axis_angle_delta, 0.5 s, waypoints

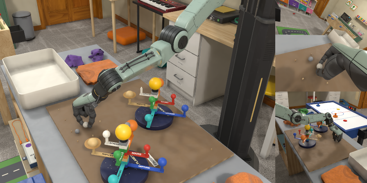R 761 301 793, 0 0 -100, 80 -60 0, 8, tips 20 37 148, 21 77 150, 8 52 88, -13 48 78. Base. Camera 691 1274 1543, -13 -84 -53, -99 16 0

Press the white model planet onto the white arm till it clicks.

position: 0.0 -0.1 2.7; gripper: 0.0; thumb: 0.1 0.8 -0.2; index: 0.1 -0.8 -0.2; middle: 0.0 0.0 -0.8; ring: 0.0 0.1 -0.7
base: 0.0 0.0 0.0
